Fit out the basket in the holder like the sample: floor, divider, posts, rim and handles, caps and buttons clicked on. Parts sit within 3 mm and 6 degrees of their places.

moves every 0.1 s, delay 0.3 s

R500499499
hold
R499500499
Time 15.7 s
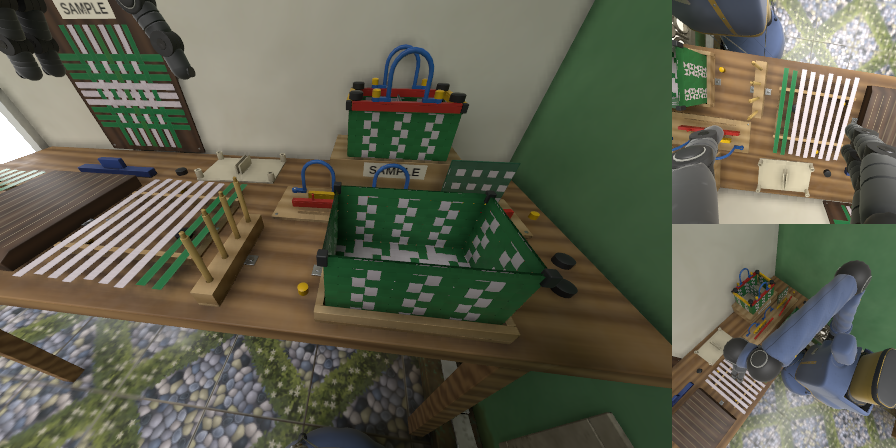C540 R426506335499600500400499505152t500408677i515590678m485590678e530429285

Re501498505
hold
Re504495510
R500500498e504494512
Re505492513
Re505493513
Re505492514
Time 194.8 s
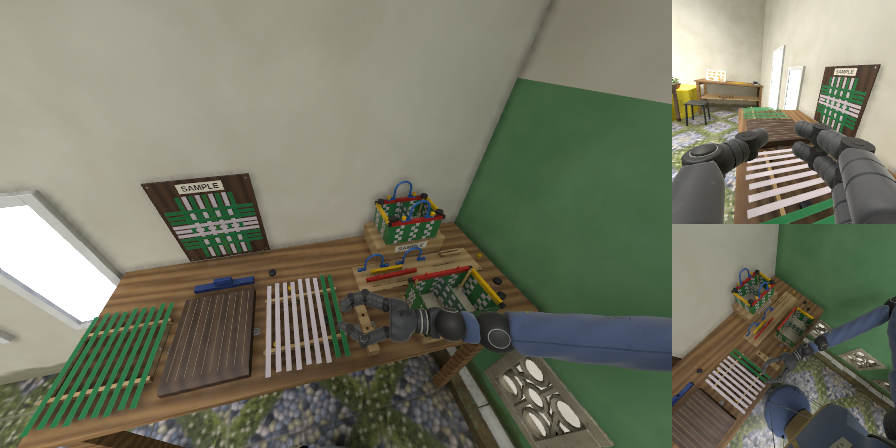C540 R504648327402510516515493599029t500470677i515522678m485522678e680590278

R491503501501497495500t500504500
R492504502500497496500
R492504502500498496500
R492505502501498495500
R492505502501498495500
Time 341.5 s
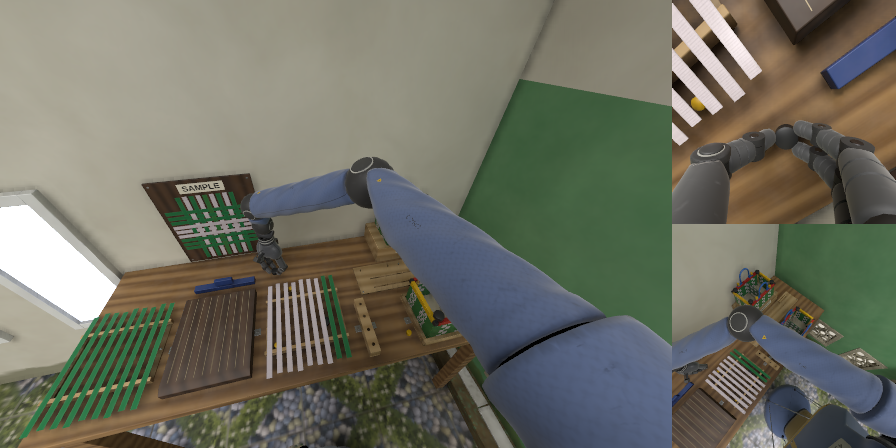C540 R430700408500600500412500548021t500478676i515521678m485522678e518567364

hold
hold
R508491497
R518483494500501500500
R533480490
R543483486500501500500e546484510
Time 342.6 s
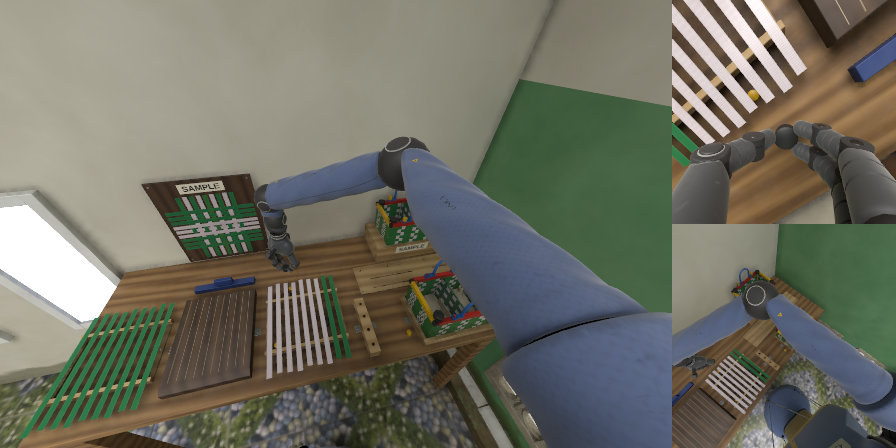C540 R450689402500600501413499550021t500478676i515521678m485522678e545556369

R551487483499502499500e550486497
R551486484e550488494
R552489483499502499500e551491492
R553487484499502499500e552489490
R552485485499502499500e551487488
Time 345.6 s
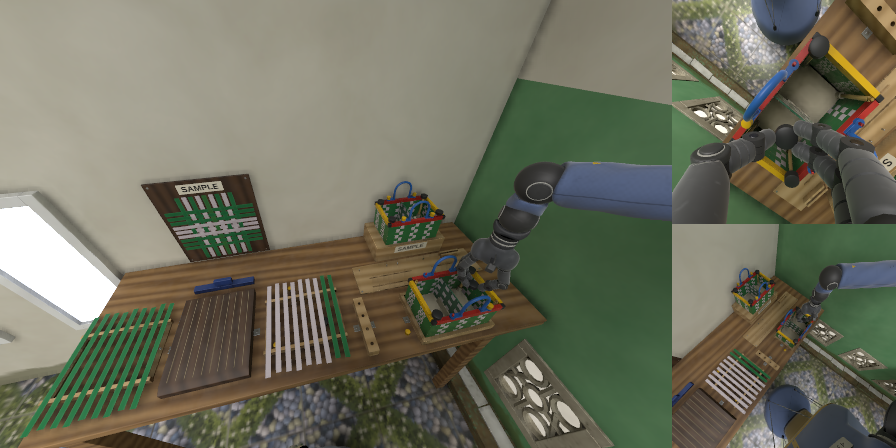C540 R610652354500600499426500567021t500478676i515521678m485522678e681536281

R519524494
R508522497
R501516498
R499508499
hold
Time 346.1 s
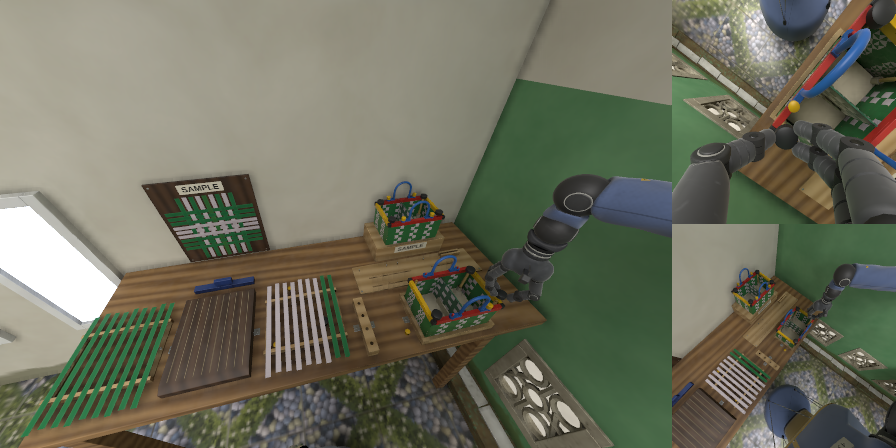C540 R630658349500600498428501569021t500478676i515521678m485522678e687543265

hold
hold
hold
hold
R497498499
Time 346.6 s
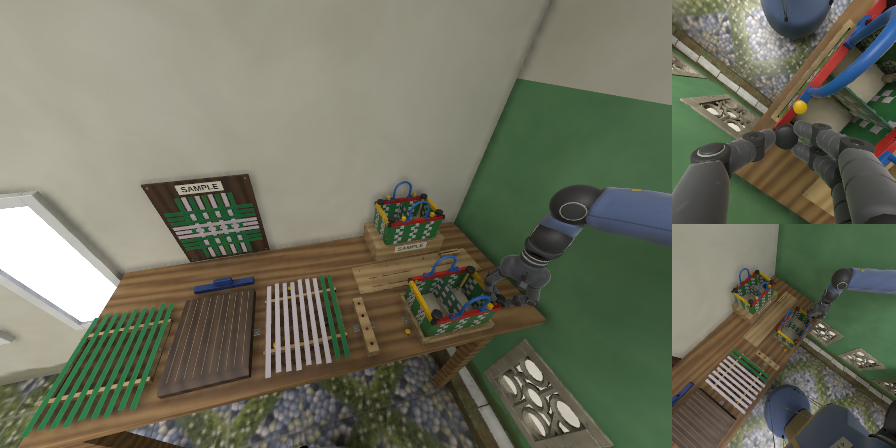C540 R631663348501600499428501569021t500478676i515521678m485522678e687544265

hold
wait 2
R499499500
R500501502
R500501503
R500501501
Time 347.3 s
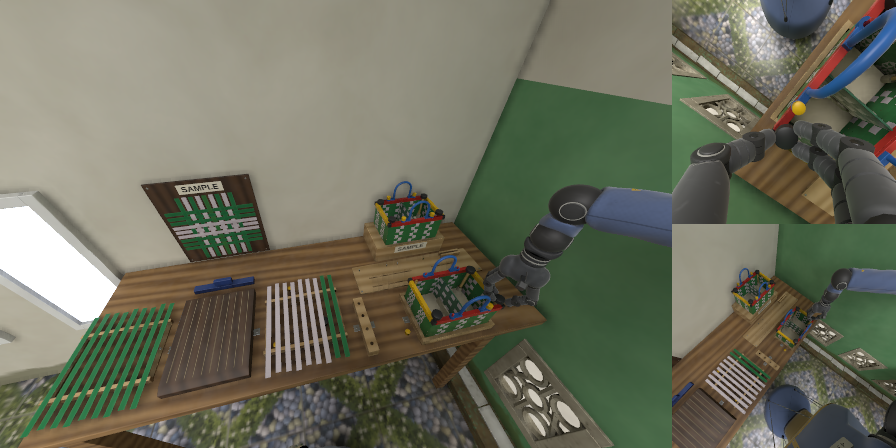C540 R630663348501600499428501569021t500478676i515521678m485522678e687544266

R499500499
R499500498
R499500499
R499501499
R499501499
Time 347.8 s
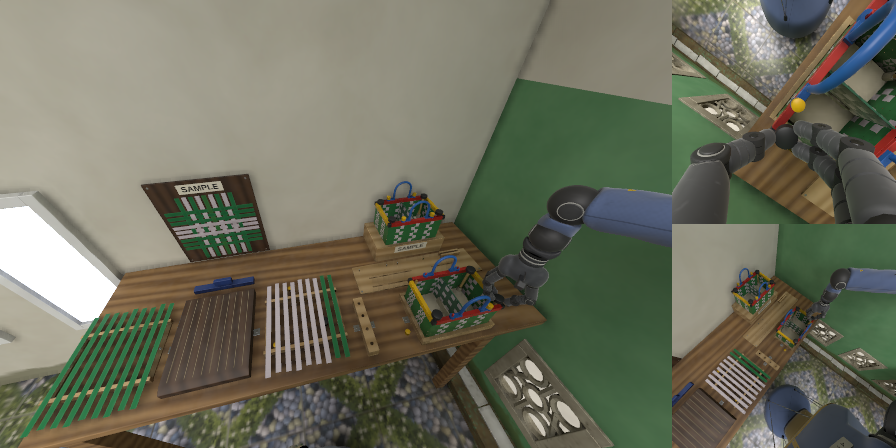C540 R631664349501600499428501569021t500478676i515521678m485522678e687544266

R499501499
R499501499
R499502499
Rt500511497
R498500499
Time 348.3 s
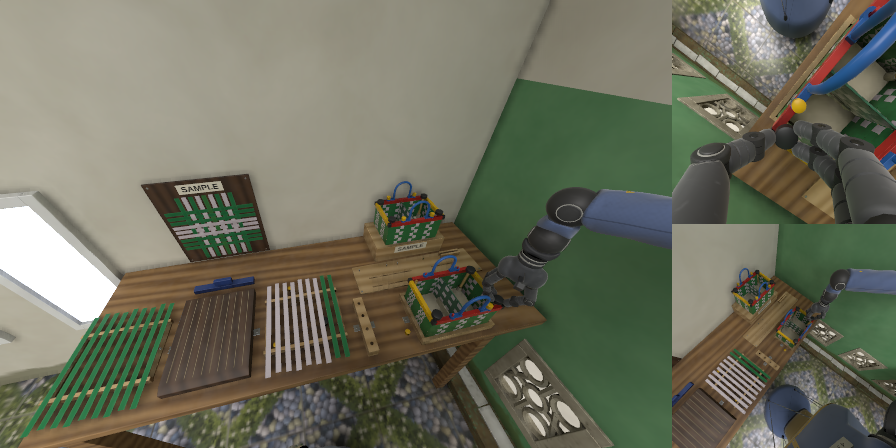C540 R631666349501600499428501569021t500478676i515521678m485522678e687545267

hold
hold
hold
Rt500506498i500495498m500495498
Rt500501500i500499500m500499500
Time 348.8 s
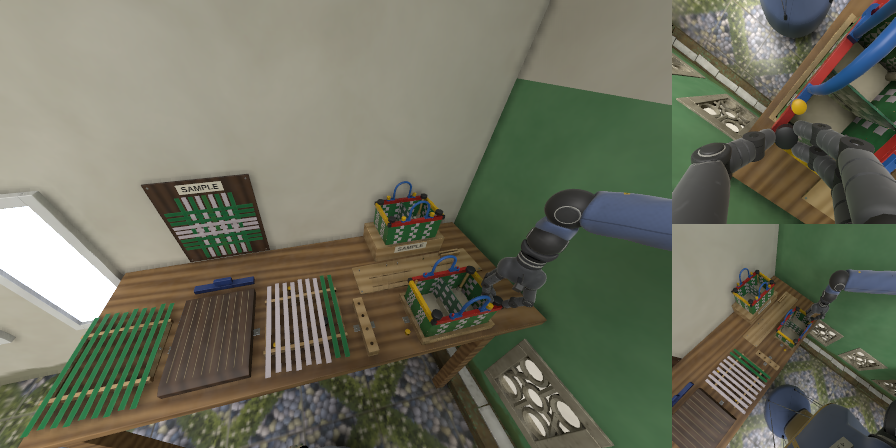C540 R631667349501600499428501569021t500478677i515521678m485522678e687545267

Rt500499500i500501500m500501500
R499498499t500497500i500503500m500503500
Rt500497500i500504500m500504500
Rt500496500i500504500m500504500
Rm500502500
Rt500498499
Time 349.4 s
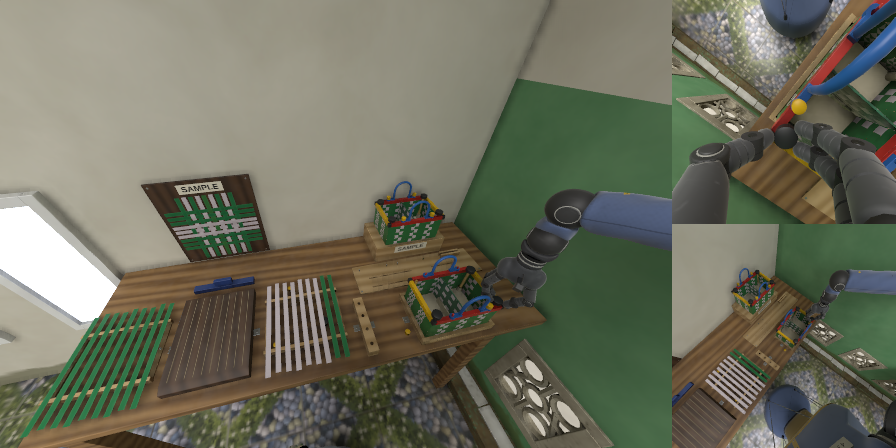C540 R631667349501600499428501569026t500475677i515523678m485524678e687545267

hold
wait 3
R499494499
R499485499
R495482502501501500500
R489486509
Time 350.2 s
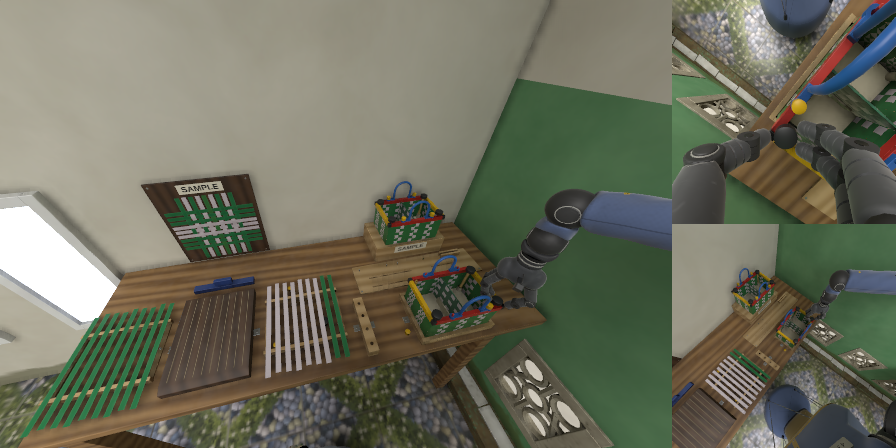C540 R631667349501600499428501569032t500472676i515527678m485526678e687545267

R485495513e495491517
R486501512500500500500
R490504508
R495505502
R498505499
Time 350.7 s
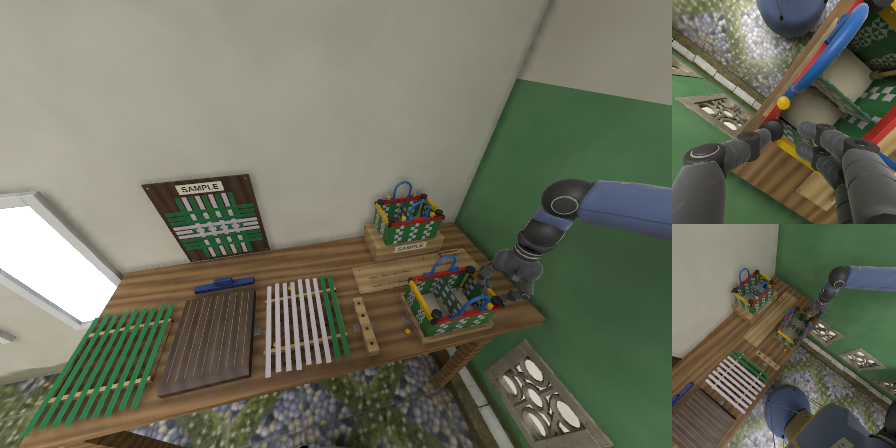C540 R627661353500600500428500570032t500471676i515527678m485526678e686542270

R499505498
R499507499t500500501
R499509499t500499501
R499510499t500497502
R500509499501500501500
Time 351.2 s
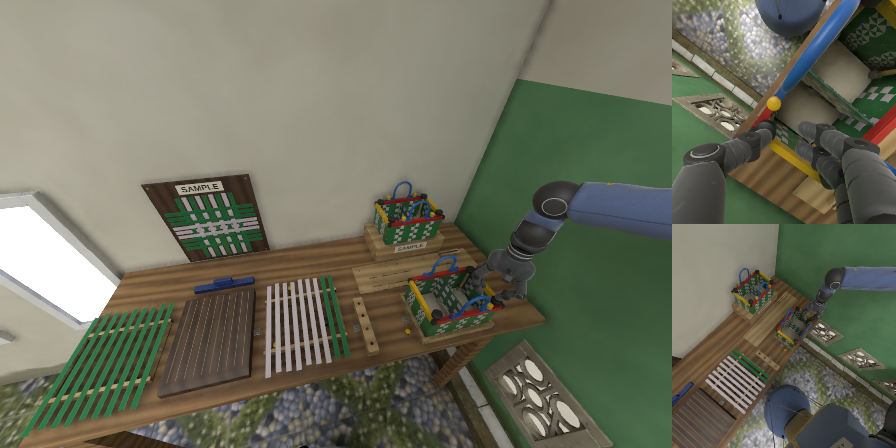C540 R625664355501600500428501570030t500474675i515527678m485526678e685542275

R500506498t500494503
R500502498t500492504
R500497498t500491505
R499494498t500492504
R499494498
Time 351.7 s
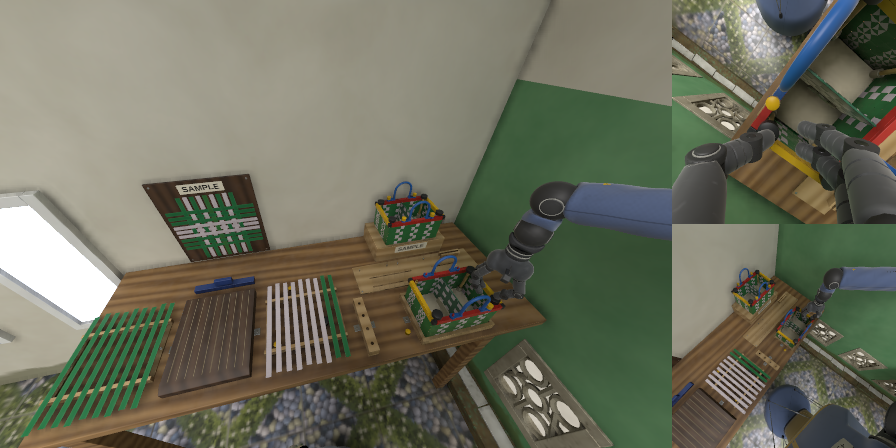C540 R626664355501600499428502569027t500476674i515527678m485526678e685542276

R499495498
Rt500502499
Rt500504498
hold
hold
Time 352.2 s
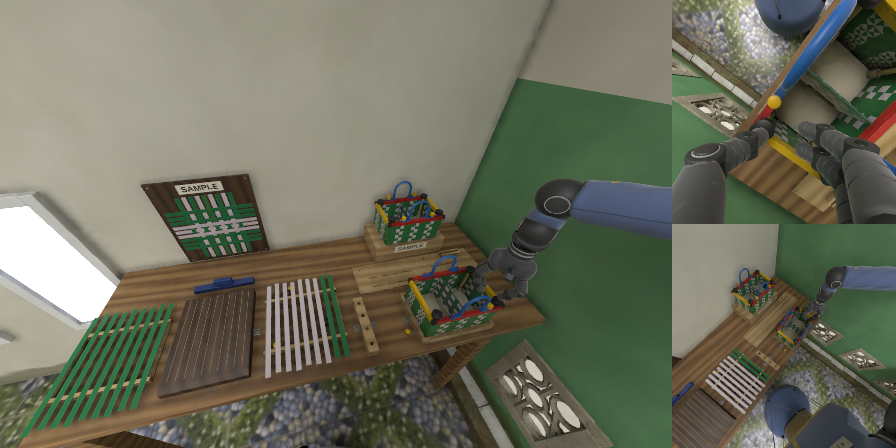C540 R625662355500600500428500570036t500468679i515527678m485526678e685542273

hold
R498498499t500499500i500501500m500501500
R498495499i500502500m500502500
R498486499e500495498
R497475498
